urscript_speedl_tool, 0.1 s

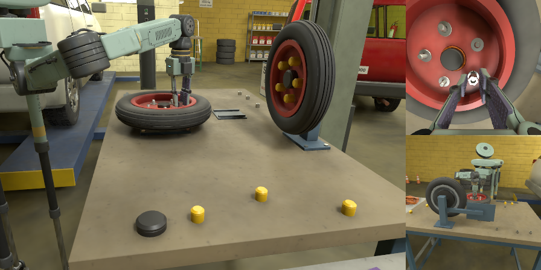R -71 258 1009, -1 100 0, 81 1 59, 25. Base. Camera 357, 1 35 93, 100 -3 0

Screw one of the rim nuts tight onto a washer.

speedl(in_tool([0.000, 0.004, -0.008, 0.00, -0.04, -1.98]), a=5)
rq_move(203)
set_base([0.000, 0.000, 0.00])
